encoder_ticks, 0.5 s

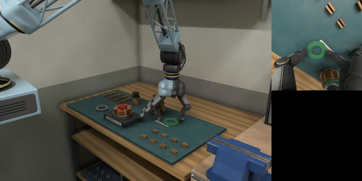R joints 39 54 35 103 -46 39 -112, 704 -148 40, 0 1 -100, -71 71 1, 61, tips 0 -43 176, 30 125 157, 0 41 178, -30 122 159. Torso joints 588. Camera -25 -826 497, 59 74 -32, 78 -63 -3
2490,2658,2447,3220,1520,2494,775,61,0,-43,176,30,125,157,0,41,178,-30,122,159,588

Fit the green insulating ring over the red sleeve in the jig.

2489,2660,2446,3220,1518,2492,776,52,0,-38,176,30,124,158,0,37,178,-30,125,157,588
